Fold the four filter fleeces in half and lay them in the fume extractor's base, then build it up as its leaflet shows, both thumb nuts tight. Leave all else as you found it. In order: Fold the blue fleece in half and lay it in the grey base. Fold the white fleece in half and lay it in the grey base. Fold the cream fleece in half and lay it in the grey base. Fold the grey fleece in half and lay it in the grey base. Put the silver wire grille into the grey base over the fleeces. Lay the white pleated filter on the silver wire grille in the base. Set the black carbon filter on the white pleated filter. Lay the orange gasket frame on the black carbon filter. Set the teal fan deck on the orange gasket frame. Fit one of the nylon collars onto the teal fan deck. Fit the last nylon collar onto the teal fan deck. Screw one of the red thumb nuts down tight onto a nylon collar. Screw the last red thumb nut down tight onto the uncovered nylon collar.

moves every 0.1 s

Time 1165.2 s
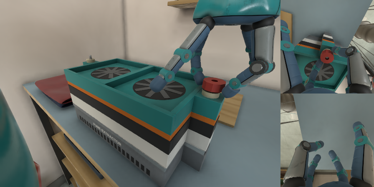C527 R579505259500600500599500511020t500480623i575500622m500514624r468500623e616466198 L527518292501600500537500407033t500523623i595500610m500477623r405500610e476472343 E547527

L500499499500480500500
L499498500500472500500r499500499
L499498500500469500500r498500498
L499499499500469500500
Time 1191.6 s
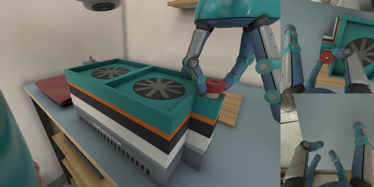C527 R579505259500600500599500511020t500480623i575500622m500514624r468500623e616466198 L527519292500600498402499482023t500518623i585500617m500481623r425500622e476478343 E547527

L500499499500541499500
L499499500500531499500
L499498500500515500500
L500499499500504500500
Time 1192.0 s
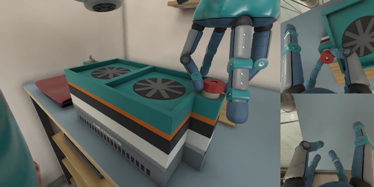C527 R579505259500600500599500511020t500480623i575500622m500514624r468500623e616466198 L527519292499600499403499526023t500518623i585500617m500481623r425500622e477479343 E547527

L500499499
hold
L499499499500500500500t500496498m500506498
Lt500501500m500501500
Lt500502500m500499500
Lt500503500m500497500
Lt500503500m500497500
hold
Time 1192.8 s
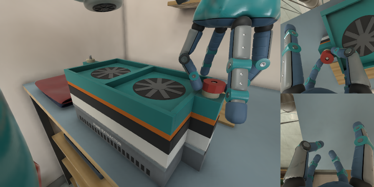C527 R579505259500600500599500511020t500480623i575500622m500514624r468500623e616466198 L527519292499600499403499526029t500521623i585500617m500479623r425500622e477479343 E547527

Lt500502500i502500499r496500498
L500498500i505500496r489500494
Li507500494r486500492
Li506500496
